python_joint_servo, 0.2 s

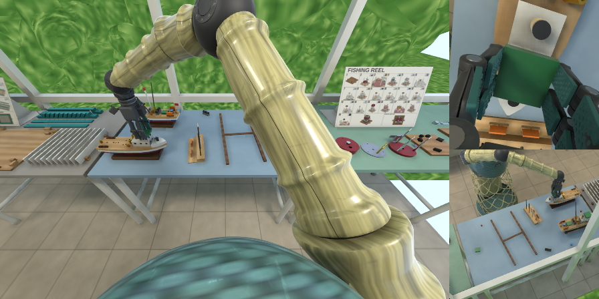R joints 126 -14 46 71 -33 -64 -25, 759 280 962, 0 0 -100, 98 -17 0, 52. Torso joints 557. Base. Camera 131 -13 1408, 70 -12 -71, -16 -99 0
arm.servo_j([2.201, -0.239, 0.799, 1.241, -0.569, -1.114, -0.434])
arm.gripper.move(0.052)
torso.move(0.557)
base.move(0.000, 0.000, 0.000)

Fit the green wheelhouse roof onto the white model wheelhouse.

arm.servo_j([2.195, -0.242, 0.796, 1.241, -0.571, -1.108, -0.434])
arm.gripper.move(0.042)
